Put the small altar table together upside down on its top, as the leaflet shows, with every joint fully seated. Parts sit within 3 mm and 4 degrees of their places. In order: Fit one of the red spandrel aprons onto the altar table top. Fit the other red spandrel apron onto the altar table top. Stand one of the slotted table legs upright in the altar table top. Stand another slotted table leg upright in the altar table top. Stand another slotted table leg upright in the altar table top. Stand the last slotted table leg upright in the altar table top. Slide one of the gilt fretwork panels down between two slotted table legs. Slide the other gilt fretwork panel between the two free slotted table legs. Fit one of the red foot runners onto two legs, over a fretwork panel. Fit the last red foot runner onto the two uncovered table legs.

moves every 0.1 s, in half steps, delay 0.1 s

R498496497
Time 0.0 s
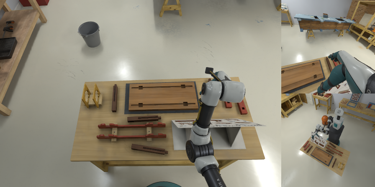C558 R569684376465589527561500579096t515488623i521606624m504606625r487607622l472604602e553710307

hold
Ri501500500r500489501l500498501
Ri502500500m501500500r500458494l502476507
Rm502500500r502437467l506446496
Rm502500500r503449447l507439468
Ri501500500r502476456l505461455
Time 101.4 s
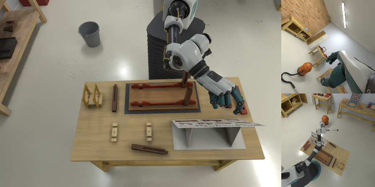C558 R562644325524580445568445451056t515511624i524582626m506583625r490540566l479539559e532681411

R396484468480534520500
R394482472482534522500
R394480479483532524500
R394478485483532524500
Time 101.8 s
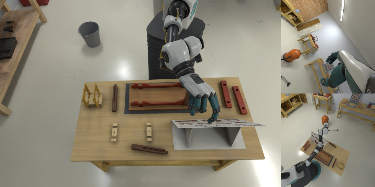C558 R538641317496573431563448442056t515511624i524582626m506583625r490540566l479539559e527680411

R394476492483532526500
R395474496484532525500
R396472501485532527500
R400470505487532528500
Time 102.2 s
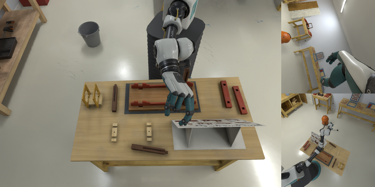C558 R516636315469562428558452434056t515511624i524582626m506583625r490540566l479539559e522679412

R402468511488530530500
R401466517488530530500
R404464520488530530500
R407464525491530530500
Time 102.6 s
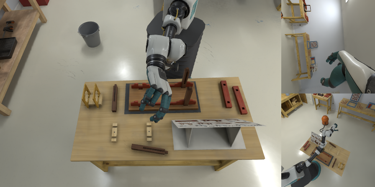C558 R496630317444548432553457426056t515511624i524582626m506583625r490540566l479539559e518678413

R413462528492530532500
R416460533492530532500
R419458536493530533500e487494503
R421456539495530532500e494492502
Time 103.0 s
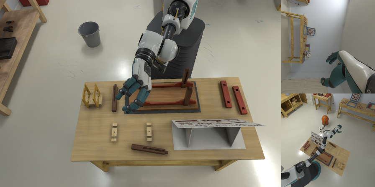C558 R480623322425533442546463419056t515511624i524582626m506583625r490540566l479539559e515677414

R428456541496528531500e498492501
R431454545496530534500e490494503
R435454546499528534500e494494502
R440454547499528534500e498494501
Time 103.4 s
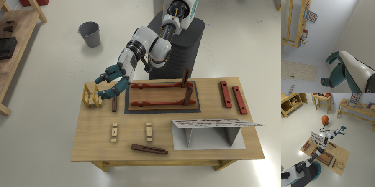C558 R464614330410514458537470412056t515511624i524582626m506583625r490540566l479539559e514676415

R444452549500528533500e500492500
R450452550500528533500
R454450552503530533500
R461452551503530533500
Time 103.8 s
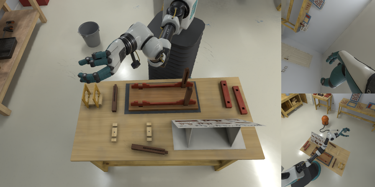C558 R453604340403493475526478406056t515511624i524582626m506583625r490540566l479539559e513675415

R473452547504526535500
R483454539506526536500
R495456529507522535500
R509460518509520537500
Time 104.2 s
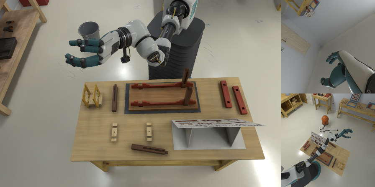C558 R447595349404471492513486402056t515511624i524582626m506583625r490540566l479539559e513673415

R525462509513518539500
R534466498514516540500
R545472490513512539500
R550474486514512540500
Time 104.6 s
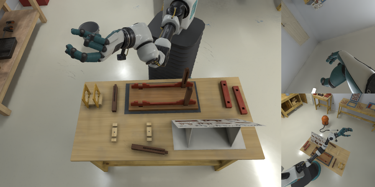C558 R452588350414449499504496400056t515511624i524582626m506583625r490540566l479539559e513674415

R553478483515510539500
R555480479515510539500
R558482480515510539500
R559484479515510539500
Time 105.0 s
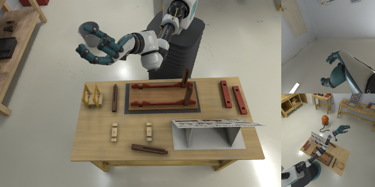C558 R464583345433426498495507400056t515511624i524582626m506583625r490540566l479539559e511676415

R562488479515510539500
R559492479514510537500
R539494487510508525500
R516496498
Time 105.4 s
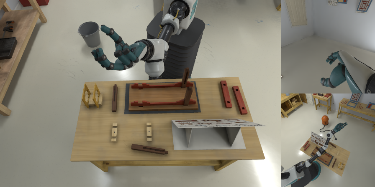C558 R474581340450413495487514402056t515511624i524582626m506583625r490540566l479539559e510677416

R505496503
hold
hold
hold
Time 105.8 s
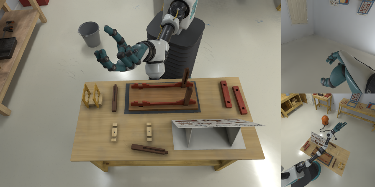C558 R475581340452412494486514402056t515511624i524582626m506583625r490540566l479539559e511677415

hold
R526498495505504516500
R549500482511508530500
R566502474515510539500
R567506472515508539500
R570508473517510540500
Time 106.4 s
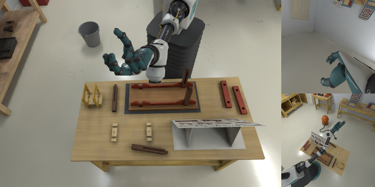C558 R483581336466407491479517404056t515511624i524582626m506583625r490540566l479539559e510678416

R566512474515510539500
R568516470515510539500
R568520470517510540500
R566526468517508540500
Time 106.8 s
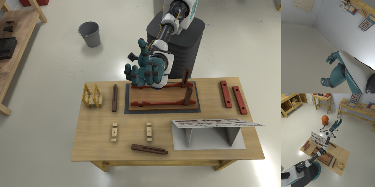C558 R497584329490402482468520408056t515511624i524582626m506583625r490540566l479539559e509679416

R566528471515508539500
R563532470515508539500
R566536471517510540500
R563540470515510542500
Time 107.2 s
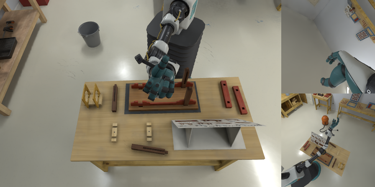C558 R510590321514405472457520412056t515511624i524582626m506583625r490540566l479539559e510680416

R563544470515508542500
R559548471515508539500
R557552473517508540500
R557556473517508540500
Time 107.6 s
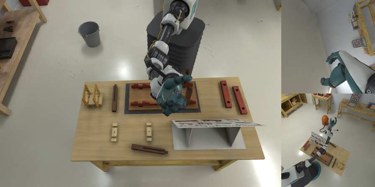C558 R522599313537416461447515417056t515511624i524582626m506583625r490540566l479539559e510681416

R551556475515506539500
R544550481513504533500
R536542487511504527500e485492504
R531536491509504524500
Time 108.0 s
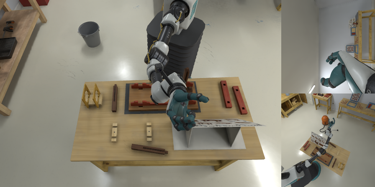C558 R533612306554432451440509421056t515511624i524582626m506583625r490540566l479539559e510682416

R529538492509504524500
R528544493510504525500
R526542495510504523500
R518524501507502515500
